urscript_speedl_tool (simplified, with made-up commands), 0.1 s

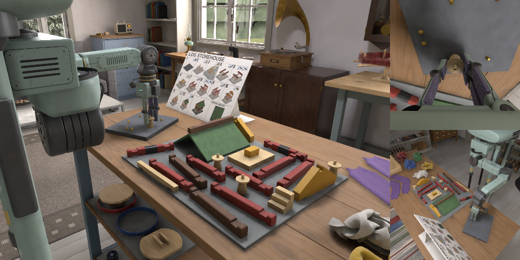R -179 395 1138, 0 100 0, 50 0 86, 33. Base. Camera 1253, 0 37 93, 100 0 0

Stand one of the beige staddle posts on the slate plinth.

speedl(in_tool([0.000, 0.000, 0.000, 0.00, 0.00, 0.00]), a=5)
rq_move(205)
set_base([0.000, 0.000, 0.00])
